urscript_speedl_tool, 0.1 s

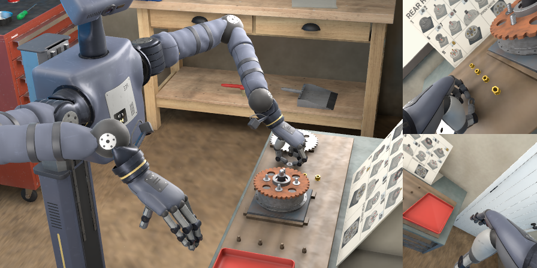R -88 721 933, 0 100 0, 91 0 -42, 96, tips 15 -12 123, 21 106 124, 4 106 125, -13 107 122, -28 104 102. L 237 956 1542, 1 100 0, -89 1 45, 6, tips 18 -31 107, 18 -60 108, 7 -44 65, -10 -42 57, -22 -41 53. Base. Camera 1826, -2 48 88, 100 4 0

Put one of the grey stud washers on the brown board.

speedl(in_tool([0.000, 0.000, 0.000, 0.00, 0.00, 0.00]), a=5) # right
rq_move(0) # right
set_thumb([0.000, 0.000, 0.000]) # right
set_index([0.000, 0.000, 0.000]) # right
set_middle([0.000, 0.000, 0.000]) # right
set_ring([0.000, 0.000, 0.000]) # right
set_little([0.000, 0.000, 0.000]) # right
speedl(in_tool([0.001, -0.001, -0.019, 0.00, 0.00, 0.00]), a=5) # left
rq_move(221) # left
set_thumb([0.002, 0.024, -0.010]) # left
set_index([-0.002, -0.030, 0.000]) # left
set_middle([0.000, 0.000, 0.000]) # left
set_ring([0.000, 0.000, 0.000]) # left
set_little([0.000, 0.000, 0.000]) # left
set_base([0.000, 0.000, 0.00])
